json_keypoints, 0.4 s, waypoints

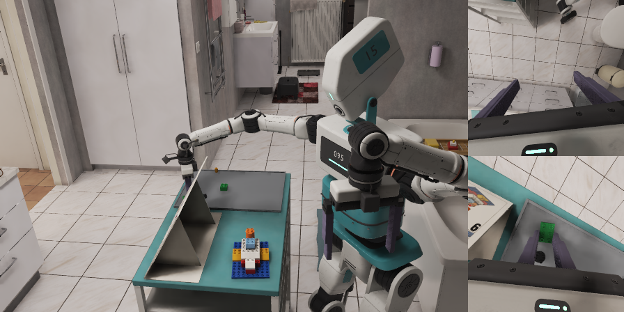R 473 -597 22, 0 0 -100, -26 -96 0, 31. L 420 421 399, 0 0 -100, -94 34 0, 128. Base. Camera 971 1015 1016, -37 -82 -44, -90 43 -6
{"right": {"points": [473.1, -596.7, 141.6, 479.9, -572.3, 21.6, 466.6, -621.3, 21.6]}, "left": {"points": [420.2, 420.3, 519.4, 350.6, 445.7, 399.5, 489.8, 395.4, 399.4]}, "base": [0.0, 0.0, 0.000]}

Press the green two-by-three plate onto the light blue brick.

{"right": {"points": [470.9, -595.8, 149.6, 473.5, -586.1, 29.5, 468.2, -605.4, 29.6]}, "left": {"points": [420.1, 420.3, 519.5, 350.5, 445.6, 399.6, 489.7, 395.4, 399.4]}}
